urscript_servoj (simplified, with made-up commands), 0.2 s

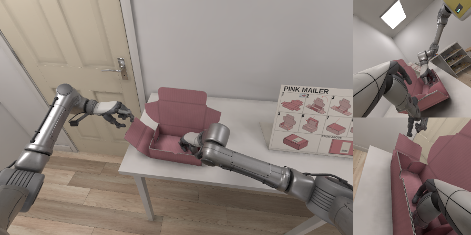R joints 44 30 -65 103 36 -57 28, 597 20 2, 0 2 -100, 64 77 2, 13, tips 16 29 119, 18 70 120, 7 47 79, -11 44 70. L joints 29 40 1 80 113 -89 -68, 622 288 137, 5 -62 -78, -7 78 -62, 22, tips 15 -24 122, 17 -78 123, 6 -47 80, -11 -44 71. Torso joints 789. Base. Camera 135 12 645, 73 10 -67, 13 -99 0
right: servoj([0.7717, 0.5216, -1.1291, 1.7915, 0.6237, -0.9887, 0.4912])
right: rq_move(222)
right: set_thumb([0.016, 0.029, 0.119])
right: set_index([0.018, 0.070, 0.120])
right: set_middle([0.007, 0.047, 0.079])
right: set_ring([-0.011, 0.044, 0.070])
left: servoj([0.5011, 0.7016, 0.0240, 1.4014, 1.9778, -1.5607, -1.1902])
left: rq_move(201)
left: set_thumb([0.015, -0.024, 0.122])
left: set_index([0.017, -0.078, 0.123])
left: set_middle([0.006, -0.047, 0.080])
left: set_ring([-0.011, -0.044, 0.071])
set_torso([0.789])
set_base([0.000, 0.000, 0.0000])

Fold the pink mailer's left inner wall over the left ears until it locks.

right: servoj([0.7587, 0.5115, -1.1385, 1.7654, 0.6106, -0.9732, 0.4870])
right: rq_move(202)
right: set_thumb([0.015, 0.025, 0.122])
right: set_index([0.017, 0.077, 0.124])
right: set_ring([-0.011, 0.044, 0.071])
left: servoj([0.5206, 0.7079, 0.0430, 1.2609, 1.9921, -1.6292, -1.2902])
left: set_thumb([0.016, -0.025, 0.122])
set_torso([0.788])
